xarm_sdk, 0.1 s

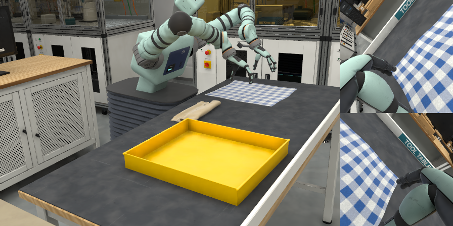R 546 -40 841, 2 0 -100, 100 -8 2, 81, tips 12 -11 103, 18 90 104, 4 90 105. L 563 180 843, 2 0 -100, -100 8 -2, 81, tips 12 10 103, 18 -89 104, 4 -90 105. Base. Camera 1235 -1557 1289, -55 76 -34, 82 57 -5
right.set_servo_cartesian([545.6, -40.0, 840.5, 178.9, 0.1, 85.5])
right.set_gripper_position(850)
right.move_thumb(12.4, -10.6, 103.1)
right.move_index(18.0, 89.6, 104.1)
right.move_middle(3.7, 89.8, 105.4)
left.set_servo_cartesian([563.5, 180.5, 842.8, -178.7, 0.0, -94.8])
left.set_gripper_position(850)
left.move_thumb(12.5, 10.3, 103.3)
left.move_index(17.8, -88.8, 104.3)
left.move_middle(3.7, -89.5, 105.2)
base.move(0.0, 0.0, 0.0)

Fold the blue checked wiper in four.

right.set_servo_cartesian([543.7, -39.1, 827.1, 178.9, 0.1, 85.5])
right.move_thumb(12.8, -11.3, 103.3)
right.move_index(17.9, 90.5, 103.5)
right.move_middle(3.4, 89.9, 105.5)
left.set_servo_cartesian([561.5, 181.4, 828.3, -178.7, 0.0, -94.8])
left.move_thumb(12.4, 11.0, 102.8)
left.move_index(17.7, -88.9, 104.6)
left.move_middle(3.2, -89.8, 105.3)
